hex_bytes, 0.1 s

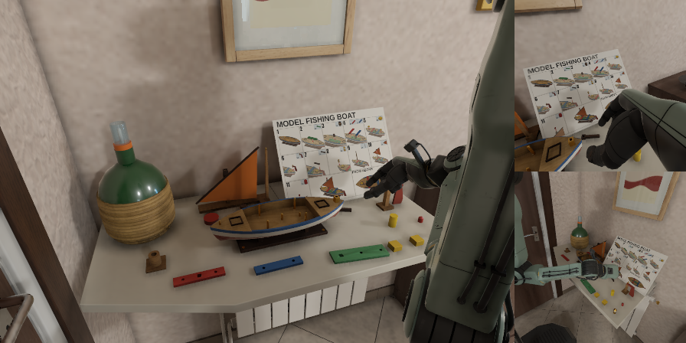R 300 431 725, -65 72 26, 37 -1 93, 28, tips 20 24 149, 20 88 150, 8 53 89, -13 48 80. Camera 569, -2 46 89, 100 3 0

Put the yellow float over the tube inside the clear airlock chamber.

6FE85A7787D67FE81DC5780380D801800800800800800800800800800
